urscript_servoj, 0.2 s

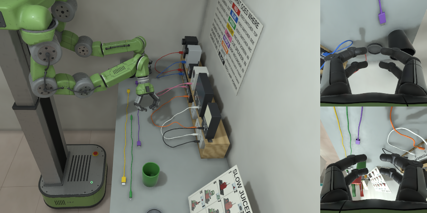R joints -24 -14 70 51 15 -135 45, 513 -154 158, 19 -52 -83, 94 33 0, 26, tips 18 -21 131, 18 21 130, -18 21 130, -18 -21 130. L joints 1 -30 83 49 12 -113 14, 495 308 125, 15 42 -90, -95 32 0, 26, tips 19 21 131, 18 -21 131, -18 -21 130, -18 21 130. Torso joints 806. Base. Camera 419 -1101 1070, 12 73 -68, 99 -8 9
servoj([-0.4218, -0.2469, 1.2286, 0.8822, 0.2705, -2.3562, 0.7831]) # right
rq_move(202) # right
set_thumb([0.018, -0.021, 0.131]) # right
set_index([0.018, 0.021, 0.130]) # right
set_middle([-0.018, 0.021, 0.130]) # right
set_ring([-0.018, -0.021, 0.130]) # right
servoj([0.0104, -0.5264, 1.4443, 0.8621, 0.2096, -1.9656, 0.2503]) # left
rq_move(202) # left
set_thumb([0.019, 0.021, 0.131]) # left
set_index([0.018, -0.021, 0.131]) # left
set_middle([-0.018, -0.021, 0.130]) # left
set_ring([-0.018, 0.021, 0.130]) # left
set_torso([0.806])
set_base([0.000, 0.000, 0.0000])

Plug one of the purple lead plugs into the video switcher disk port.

servoj([-0.3268, -0.3223, 1.2440, 0.8945, 0.3283, -2.3346, 0.8564]) # right
servoj([-0.0511, -0.5256, 1.4557, 0.8001, 0.2305, -2.0338, 0.4950]) # left
set_middle([-0.018, -0.021, 0.131]) # left
set_ring([-0.018, 0.021, 0.131]) # left
set_base([0.000, 0.000, 0.0004])
